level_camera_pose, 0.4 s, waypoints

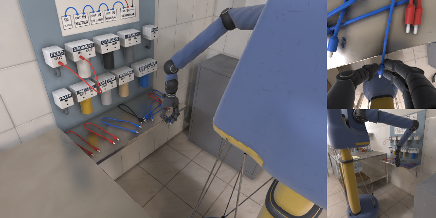R 76 878 1131, 0 100 -2, 88 1 48, 8, tips 0 -17 177, 15 14 178, -15 15 179. Base. Camera 1644, 3 57 82, 100 -4 0
R519719533500600498588501548008t500500500i500500500m500500500 B500500500

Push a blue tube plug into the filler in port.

R519719533501600497588501547000t500510497i500493498m500492497
